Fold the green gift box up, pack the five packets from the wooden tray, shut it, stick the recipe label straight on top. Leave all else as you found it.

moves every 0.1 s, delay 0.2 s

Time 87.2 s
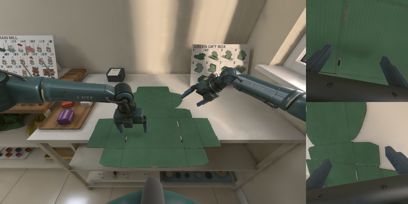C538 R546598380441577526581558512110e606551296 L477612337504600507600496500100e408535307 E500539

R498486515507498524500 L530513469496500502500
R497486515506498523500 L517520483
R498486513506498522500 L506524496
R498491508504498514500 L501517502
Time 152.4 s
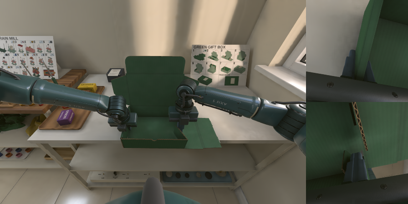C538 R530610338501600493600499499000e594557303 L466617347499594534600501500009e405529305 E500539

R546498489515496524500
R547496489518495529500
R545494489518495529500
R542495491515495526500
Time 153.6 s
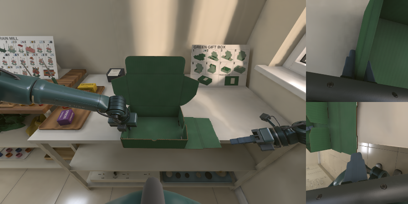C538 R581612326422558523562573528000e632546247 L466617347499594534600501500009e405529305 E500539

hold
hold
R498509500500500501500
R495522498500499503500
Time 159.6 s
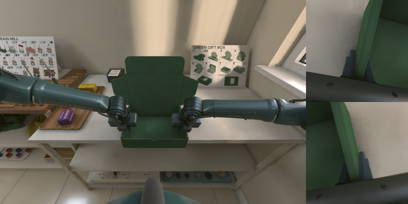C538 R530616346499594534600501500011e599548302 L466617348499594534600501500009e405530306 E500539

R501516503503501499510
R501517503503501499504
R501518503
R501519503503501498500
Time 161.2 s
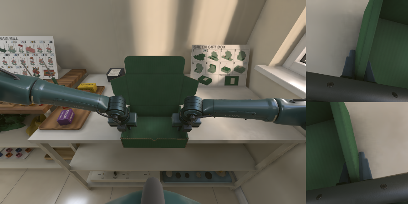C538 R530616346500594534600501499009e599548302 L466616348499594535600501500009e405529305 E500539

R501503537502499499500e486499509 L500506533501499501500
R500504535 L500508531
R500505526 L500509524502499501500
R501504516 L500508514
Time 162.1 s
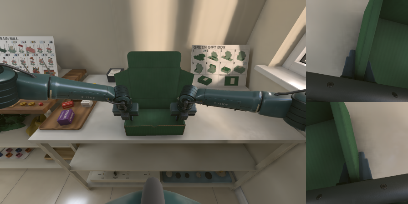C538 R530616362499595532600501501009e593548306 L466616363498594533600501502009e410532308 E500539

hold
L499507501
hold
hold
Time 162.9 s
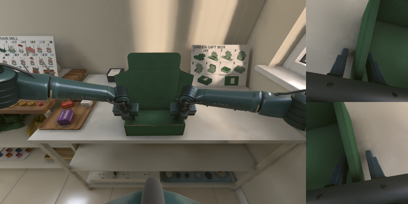C538 R530615363500594535600500501036e593548306 L466616363498594534600501502036e410532308 E500539

R514453469498500500500 L485453477499503501540e474474480
R526467463496501500500 L467468475496508501500e461483471
R536479457494501500500 L452482472494512501500e450494462
R541485454492500500500 L444489471494513501500e448502456
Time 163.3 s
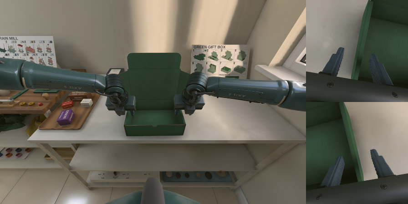C538 R534595351500594534600500501064e604537298 L462597353499594534600502498061e398520298 E500539

R542486454492500500500 L442490471494514501500e452507452
R542486454492500500500 L442491471493514501500e457510449
R542486453492500500500 L442491470493514501500e463512447
R542486453492500500500 L441491470493514502500
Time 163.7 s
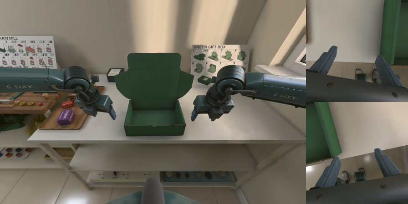C538 R550588335500596526600500500070e616535286 L441592342503596527598502481078e382521284 E500539

R542486453492500500500 L441491470493514503500
R542486453492500500500 L441491470493514503500
R542486454492500501500 L441490471494514503500
R542486453492500501500 L441490470494514503500
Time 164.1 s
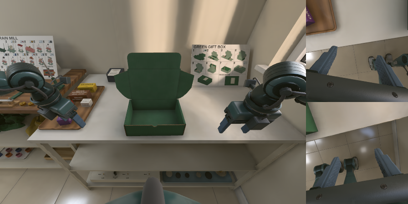C538 R567582315501599517600499500070e628535264 L417588329506598517592502461078e368527261 E500539

R542485453492500500500 L440490470494514504500
R541485453492499500500 L440490470494514504500
R539486456492499501500 L440491470494514504500
R525492471e495512469 L440490470494515505500
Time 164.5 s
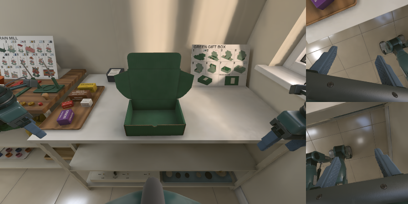C538 R587575294501600506600499500070e633541232 L390583315504600508581502441078e363541239 E500539

L444490472495514505500
R501500499 L464495482496508503500
L486499492
hold
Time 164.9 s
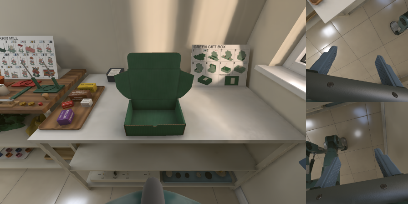C538 R596572284500600501600500501070e632544224 L367579303499600501568501426078e364546231 E500539

hold
L499500500
hold
L499499500
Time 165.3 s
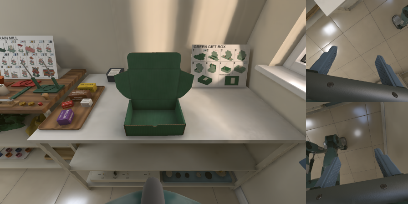C538 R596572284500600500600500501070e632544224 L365579302498600499567501426078e364546231 E500539

L499499500
hold
hold
hold
B500503495
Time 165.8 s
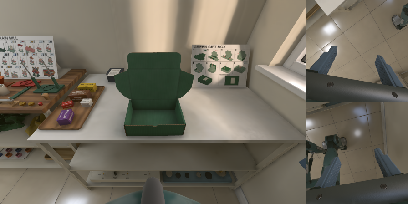C538 R596572284500600500600500501070e632544224 L365579302498600499567501426078e364546231 E500539

B501508485
R500500500 B503514474
B504519463
B505524454
B506528445
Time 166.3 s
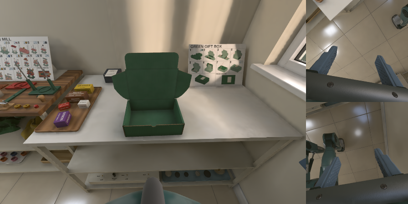C538 R596572284500600500600500501070e630544222 L365579302498600499567501426078e363546234 E500539

B507531439
B508533434
B509535431
B509536428
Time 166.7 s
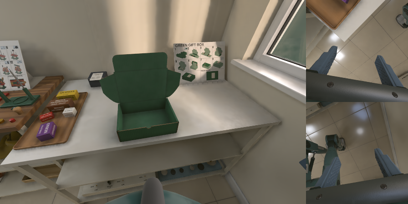C538 R596572284500600500600500501070e632544224 L365579302498600499567501426078e364546231 E500539

B509537428
B508536430
B508533434
B507530439
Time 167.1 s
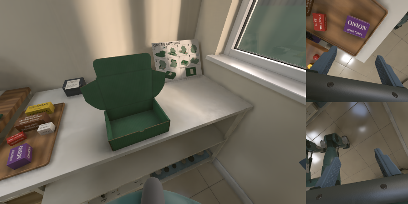C538 R596572284500600500600500501070e632544224 L365579302498600499567501426078e364546231 E500539

B506527446
B505524454
B504519463
B503514473
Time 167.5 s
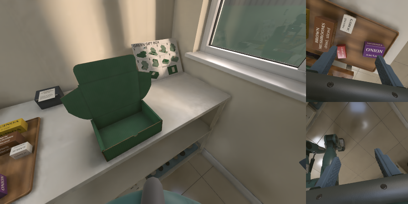C538 R596572284500600500600500501070e631544222 L365579302498600499567501426078e363546234 E500539

B501508484
hold
hold
hold
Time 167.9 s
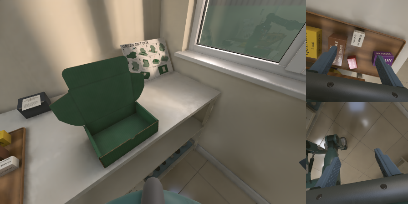C538 R596572284500600500600500501070e632544224 L365579302498600499567501426078e364546231 E500539

hold
hold
L483508511497500503497
L467517521493500506500
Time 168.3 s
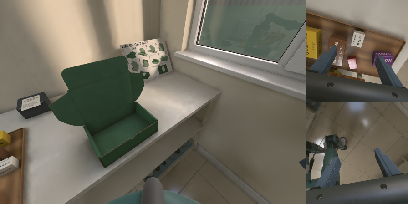C538 R596572284500600500600500501070e632544224 L365579302498600499567501426078e364546231 E500539

L459521526492500508500
L458521527493500509500
L458521527493500509500
L458521527493501509500
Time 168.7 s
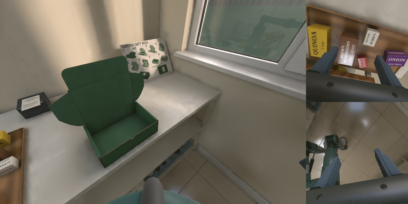C538 R596572284500600500600500501070e632544224 L354584309491599491567499426075e363540240 E500539

L458522527493501509500
L461520526493500508500e518491553
L476512517496500506500
L491503507
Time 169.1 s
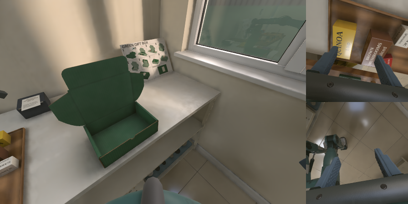C538 R596572284500600500600500501070e632544224 L336593320479596481567499426075e367534259 E500539

hold
hold
hold
L500500500
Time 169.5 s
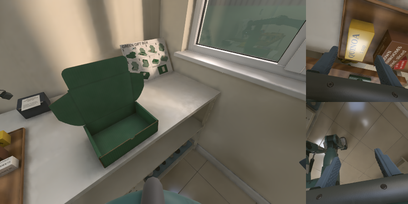C538 R596572284500600500600500501070e632544224 L329596324474594477567500426075e370533268 E500539

hold
L501501500
hold
hold
hold
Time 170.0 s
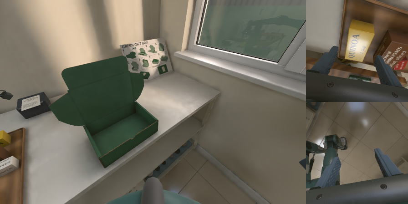C538 R596572284500600500600500501070e632544224 L329596324474594477567500426075e370533267 E500539

L494516494500500500497
L490532490500499499500
L492539492
L497534498
L500520500
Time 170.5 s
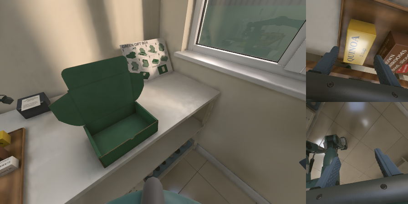C538 R596572284500600500600500501070e632544224 L327603322475594477567500426072e370535267 E500539

hold
hold
L500500501500500500497
hold
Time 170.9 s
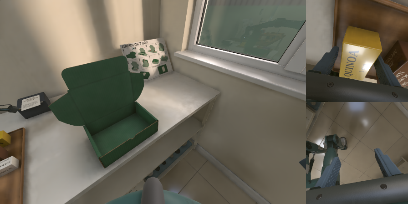C538 R596572284500600500600500501070e632544224 L327612321475594477567500426072e370538269 E500539

L500500500500500500497
hold
L500500500500500500497
hold
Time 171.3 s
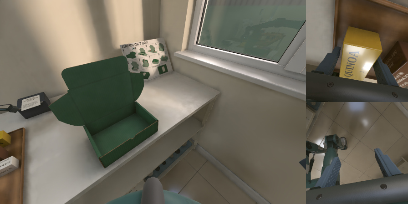C538 R596572284500600500600500501070e632544224 L327612321475594477567500426066e370538269 E500539

L500500500500500500497
hold
L500500500500500500497
hold
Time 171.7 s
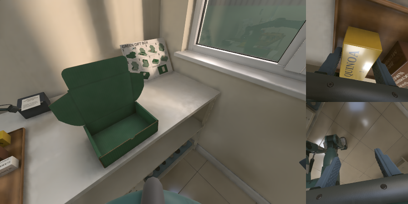C538 R596572284500600500600500501070e632544224 L327612321475594477567500426060e370538269 E500539

L501500500500500500497
hold
L500500500500500500497
hold
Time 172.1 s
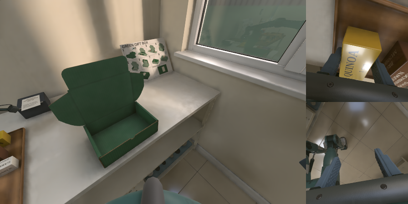C538 R596572284500600500600500501070e632544224 L327612321475594477568500426056e370538269 E500539

hold
L500476500
L503453499500501500500
L517449493500505501500
L533461486500509501500
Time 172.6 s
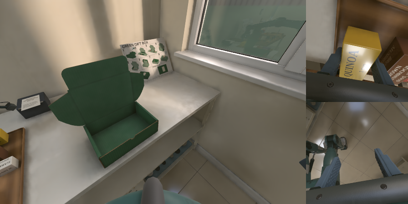C538 R596572284500600500600500501070e632544224 L327606321475594477567500426055e370537268 E500539

L547477481500513500500
L557489478499515500500
L561495477499516500500
L562495477498516499500
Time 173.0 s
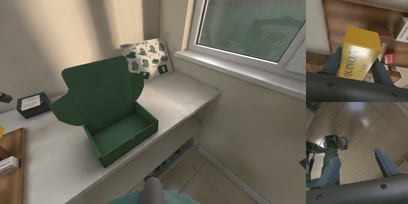C538 R596572284500600500600500501070e632544224 L343592316471594482555500417055e365535253 E500539

L562495477497516498500
L562496477496516498500
L563496476495516497500
L564496476494515497500
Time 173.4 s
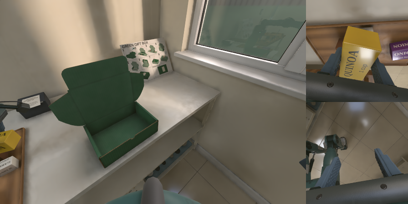C538 R596572284500600500600500501070e632544224 L369590306468594487534498406055e364539243 E500539

L564496479493515497500e503486521
L565496484493516497500e506477532
L566497495495518497500e512471546
L565497507497519498500
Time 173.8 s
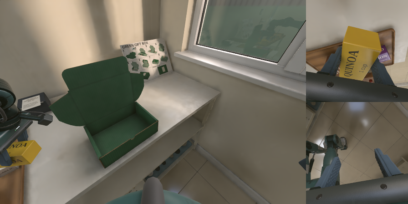C538 R596573284500600500600500501070e632544224 L396588298469594487512490401055e364538246 E500539

L562498523500520498500
L557500535504521498500
L553501544506521498500
L551501549507521499500e541484548
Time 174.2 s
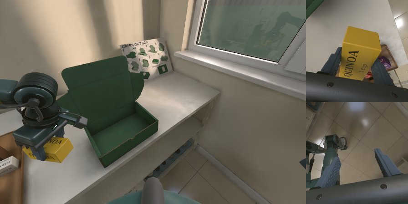C538 R596572284500600500600500501070e632544224 L421586304467594495484489402055e372524269 E500539

L549500552506520499500
L549500551504520499500
L548501551503519499500
L548501551502519499500
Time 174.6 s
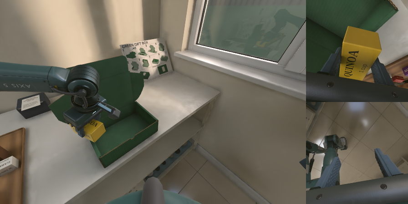C538 R596572284500600500600500501070e632544224 L442586325469594513455497411055e388518290 E500539

L548501551501519499500
L547504550501518499500e545504524
L540517541500514499500
L530532531500511500500
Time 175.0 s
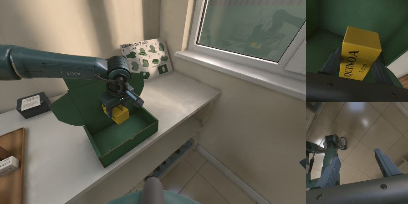C538 R596572284500600500600500501070e632544224 L461586346474594523433500426055e406518303 E500539

L517547517500507500500
L507553506
L502547500
L500534500500500499510
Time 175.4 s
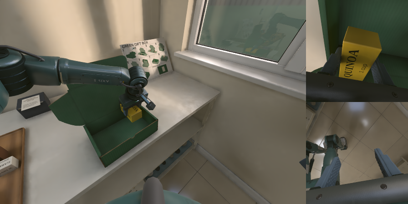C538 R596572284500600500600500501070e632544224 L471600357477594526423499436055e420525310 E500539

L500518500
hold
hold
hold
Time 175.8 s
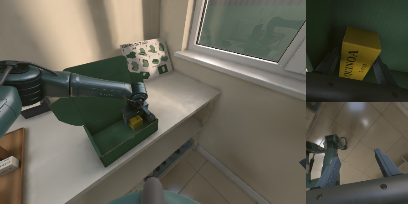C538 R596572284500600500600500501070e632544224 L471613357478594526424500436065e421533312 E500539

hold
L500477500
L499455499500500500513
L496445496500498500500
L490451490499495500500
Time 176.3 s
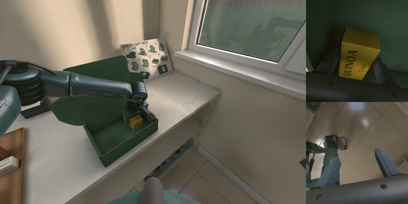C538 R596572284500600500600500501070e632544224 L471609357478594526423500436065e421532311 E500539

L476468477499490498500
L461486463498484497500e460487480
L454497456497481497500
L454500454497480497500
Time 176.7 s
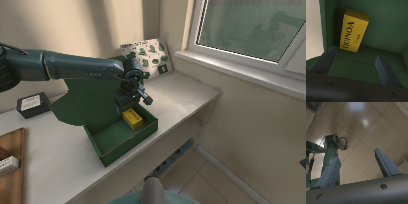C538 R596572284500600500600500501070e632544224 L466590352478595524429501430078e413521307 E500539

L454501454497480497500
L453501454497480497500
L454501454497480496500
L454501454497480496500
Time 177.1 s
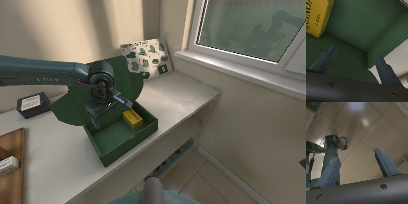C538 R596572284500600500600500501070e632544224 L445589331477597513454501411078e388521291 E500539

L453501455497480496500e460513445
L452502457497480497500
L449502463498480496500
L445503470499479496500
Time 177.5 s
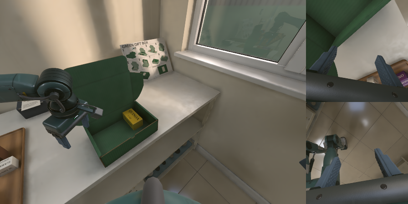C538 R596572284500600500600500501070e632544224 L426589311481598504481500402078e371527267 E500539

L441504480499479496500
L439505489500480497500
L437506498501480497500
L436506503501481497500
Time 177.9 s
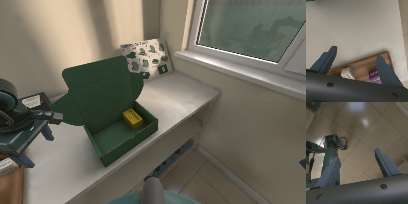C538 R596572284500600500600500501070e632544224 L406590301487599498507499400078e364538245 E500539

L436506506501481497500e502513480
L437506507502481497500
L437506507502481497500
L436506506502481498500
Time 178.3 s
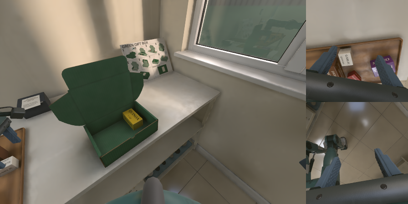C538 R596572284500600500600500501070e632544224 L376592301494600497538500407078e364546229 E500539

L436506506502481498500
L440506506502483498500
L462504504501489499500
L485502502
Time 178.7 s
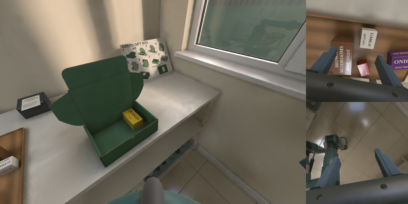C538 R596572284500600500600500501070e632544224 L353594303499600499559500419078e364545230 E500539

hold
hold
hold
hold
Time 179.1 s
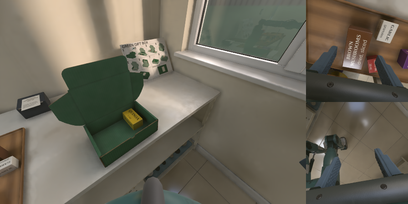C538 R596572284500600500600500501070e632544224 L343595304500600500566500425078e364544232 E500539

L496517497500499500497
L492534494e502506494
L493541494500499500497
L497535498
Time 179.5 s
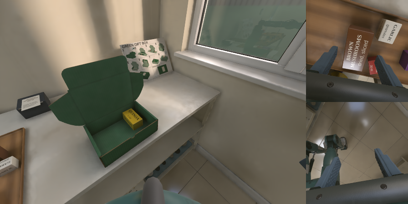C538 R596572284500600500600500501070e632544224 L342600303500600499567500426075e363544232 E500539

L500521499
hold
hold
L500500501501500500497
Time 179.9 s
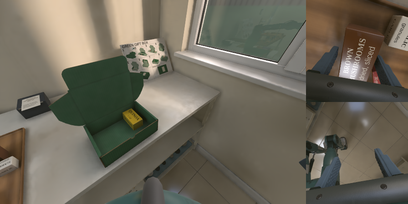C538 R596572284500600500600500501070e632544224 L341612302500600500567500426074e364545232 E500539

L500500501
L500500500500500500497
hold
L500500500500500500497
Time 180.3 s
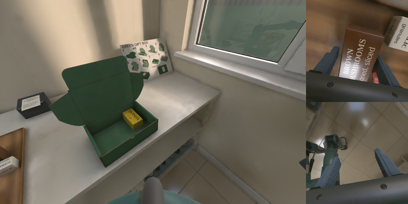C538 R596572284500600500600500501070e632544224 L341612302500600500567500426068e364545231 E500539

hold
L500500500500500500497
hold
L500500500500500500497
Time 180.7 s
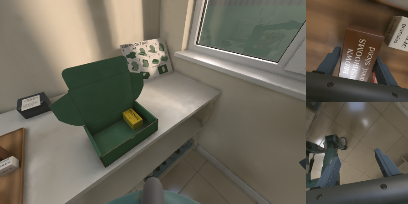C538 R596572284500600500600500501070e632544224 L341612302500600500567500426062e364545231 E500539

hold
L500500500500500500497
hold
hold
